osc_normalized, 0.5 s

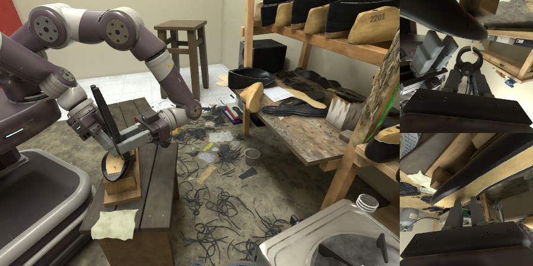R 341 214 405, 57 12 -82, -25 97 -4, 21. L 385 192 453, -33 -94 -6, 94 -33 -1, 29. Camera 791 -96 785, -42 71 -56, 87 50 -3

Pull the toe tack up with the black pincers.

[0.001, 0.004, -0.038, 0.000, 0.000, 0.000, 0.55, -0.008, -0.025, -0.002, 0.000, 0.000, 0.000, 0.98]
